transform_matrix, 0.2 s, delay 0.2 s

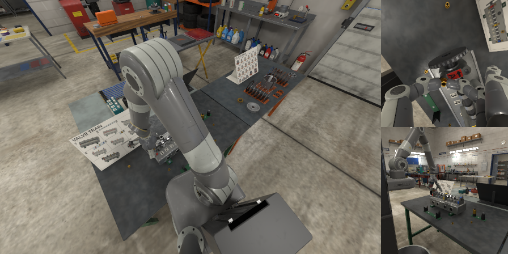R 436 181 187, 0 0 -100, 97 -23 0, 9, tips 0 -19 157, 30 105 172, 0 13 160, -30 101 174. Base. Head -26 55. Camera 5 125 959, 52 -25 -82, -44 -90 0
matrix: 0.226 0.974 0.001 0.436 0.974 -0.226 -0.002 0.181 -0.001 0.002 -1.000 0.187; gripper: 0.009; thumb: 0.000 -0.019 0.157; index: 0.030 0.105 0.172; middle: 0.000 0.013 0.160; ring: -0.030 0.101 0.174
base: 0.000 0.000 0.000
head: -0.459 0.957

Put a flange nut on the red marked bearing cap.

matrix: 0.238 0.971 0.001 0.436 0.971 -0.238 -0.002 0.182 -0.002 0.002 -1.000 0.187; thumb: 0.000 -0.020 0.157; index: 0.030 0.106 0.172; middle: 0.000 0.014 0.160; ring: -0.030 0.100 0.174
head: -0.457 0.958
